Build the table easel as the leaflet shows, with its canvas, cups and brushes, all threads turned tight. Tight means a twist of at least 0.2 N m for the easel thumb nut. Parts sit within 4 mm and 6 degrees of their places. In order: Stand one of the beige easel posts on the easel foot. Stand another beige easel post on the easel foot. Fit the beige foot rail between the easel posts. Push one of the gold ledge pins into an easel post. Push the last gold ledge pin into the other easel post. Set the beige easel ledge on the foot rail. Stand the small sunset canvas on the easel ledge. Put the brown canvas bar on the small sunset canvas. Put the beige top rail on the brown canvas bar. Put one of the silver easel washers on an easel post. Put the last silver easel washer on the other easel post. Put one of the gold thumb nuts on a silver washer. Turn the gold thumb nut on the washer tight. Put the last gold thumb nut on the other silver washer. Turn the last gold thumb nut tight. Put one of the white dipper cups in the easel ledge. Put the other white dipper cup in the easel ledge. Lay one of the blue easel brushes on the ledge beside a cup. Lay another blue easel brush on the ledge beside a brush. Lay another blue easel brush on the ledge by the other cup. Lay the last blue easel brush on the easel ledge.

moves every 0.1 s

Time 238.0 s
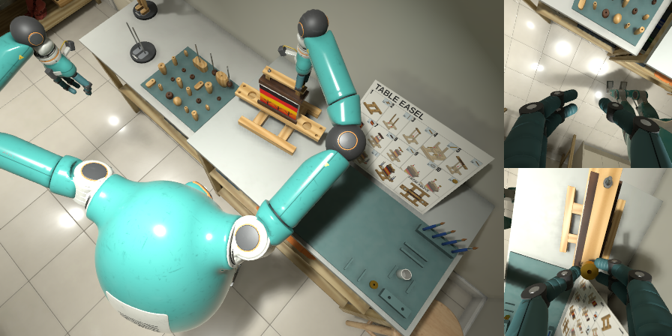C569 R540703399499600503534498594019t500482645i512517647m488518646e556666329 L363700395501600500595500468030t500525646i512477647m488477647e319664338

R500504500
R500503500
R500502500
hold
Rt500505499m500496499
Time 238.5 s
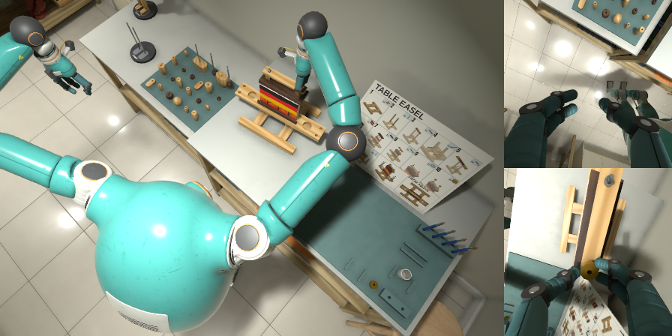C569 R540704399499600503534498594019t500482645i512517646m488518646e556667329 L363700394501600500595500468030t500525646i512477647m488477647e319664338

hold
R500501500500503500500
R500501500500523500500
R500501501500544500500i500497499
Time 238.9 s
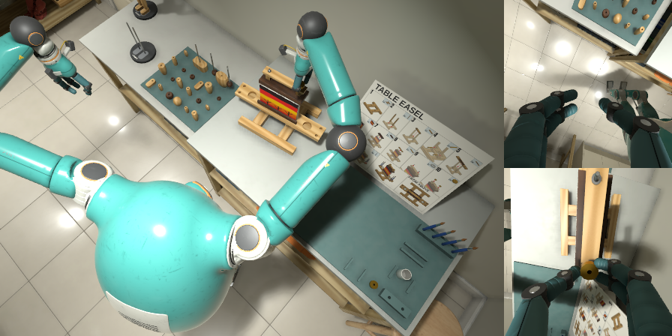C569 R540704399500600503546498589019t500482645i512517646m488518646e556666329 L363700394501600500595500467030t500525646i512477647m488477647e319664338

R500501501500553501500t500504499m500497499
R499501501500555501500i500498499e497494499
R500502501500556501500t500503499
R500502501500556500500
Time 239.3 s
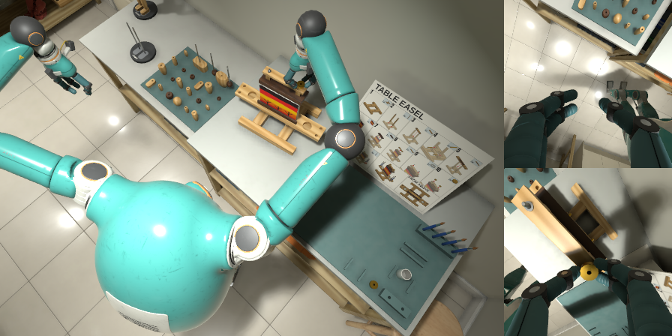C569 R540705400500600501598500518019t500481645i512516646m488518646e555664329 L363700394501600500595500467030t500525646i512477647m488477647e319664338

R500501501500556500500i500499500
R500501501500556500500t500504499
R500501501501555501500i500499500m500496499
R501501501501555501500
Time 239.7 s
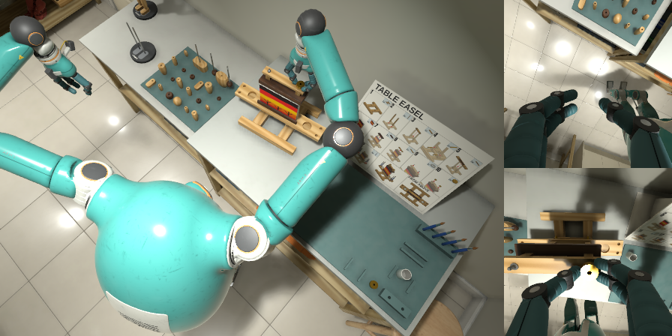C569 R540705400500600500580500440018t500482645i512517646m488519646e554663329 L363700395501600500595500467030t500525646i512477647m488477647e319664338

R501500501500556501500e497494499
R501500501500556500500
R501501500500555500500
R501501500501555500500t500503499
